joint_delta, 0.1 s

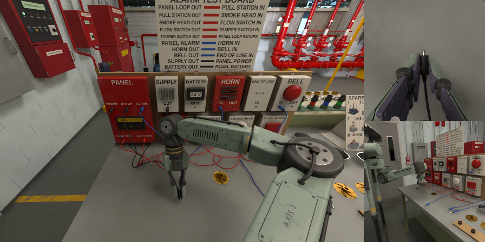R joints 38 103 -90 115 119 -100 -130, 560 111 64, -34 -18 -92, -46 89 0, 13. Torso joints 596. Base. Camera 243 22 567, 82 20 -53, 24 -97 0

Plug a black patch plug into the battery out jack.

R539542545471580499597487 T501 B500500500
